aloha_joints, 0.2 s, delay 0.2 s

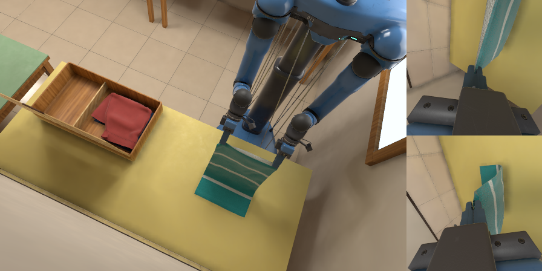R joints -6 2 139 -5 -104 94, 494 -192 335, 62 -2 -79, -79 2 -62, 5. L joints -28 8 132 -16 -104 -73, 500 64 335, 62 -2 -78, -78 2 -62, 3. Torso joints 802. Base. Camera 957 -205 1403, -39 -7 -92, -38 92 9
[-0.483, 0.134, 2.307, -0.284, -1.811, -1.274, 0.03, -0.098, 0.038, 2.433, -0.080, -1.808, 1.649, 0.05, 0.802, 0.000, 0.000, 0.000]

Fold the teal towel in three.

[-0.552, -0.050, 2.353, -0.301, -1.738, -1.185, 0.00, -0.118, -0.176, 2.478, -0.085, -1.687, 1.677, 0.00, 0.802, 0.000, 0.000, 0.000]
